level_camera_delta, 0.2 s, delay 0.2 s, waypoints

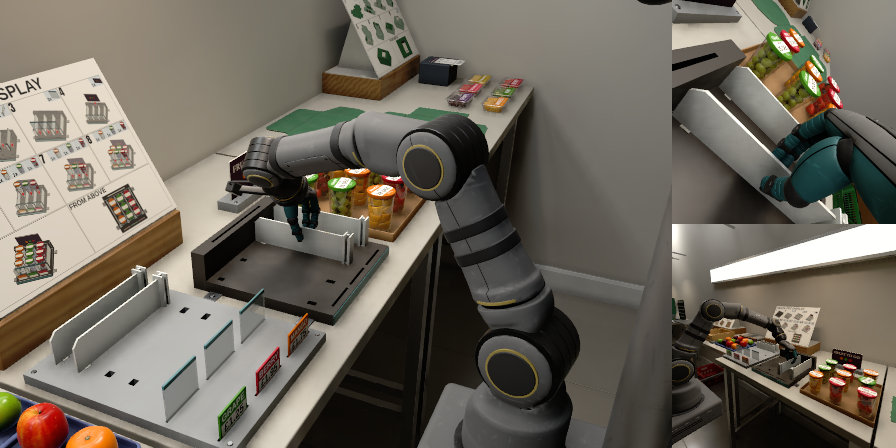R -48 539 1048, 8 99 8, 45 -11 89, 16, tips 13 25 104, 18 53 105, 6 53 105. Base. Camera 1401, 1 45 89, 100 -2 0

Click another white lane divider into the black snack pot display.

R468456468498476500502t500499500i500501501m498501500 B500500500
